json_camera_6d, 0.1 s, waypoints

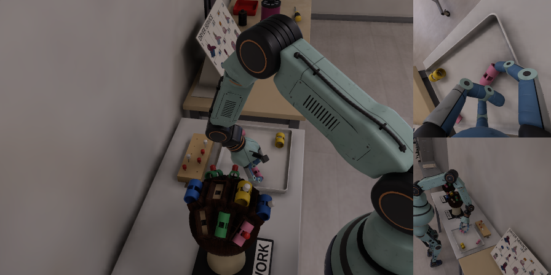R 172 100 1195, 54 53 66, -80 57 19, 51, tips 0 29 102, 31 17 147, -32 19 147. Base. Camera 867, -5 -75 -65
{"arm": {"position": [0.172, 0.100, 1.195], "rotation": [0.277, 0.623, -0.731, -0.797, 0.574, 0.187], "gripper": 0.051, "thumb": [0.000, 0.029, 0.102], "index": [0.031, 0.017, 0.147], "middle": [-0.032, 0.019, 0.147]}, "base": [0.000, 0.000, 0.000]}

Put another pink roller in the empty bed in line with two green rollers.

{"arm": {"position": [0.172, 0.100, 1.195], "rotation": [0.279, 0.624, -0.730, -0.798, 0.574, 0.186], "gripper": 0.036, "thumb": [0.000, 0.029, 0.103], "index": [0.026, 0.017, 0.146], "middle": [-0.027, 0.018, 0.146]}, "base": [0.000, 0.000, 0.000]}
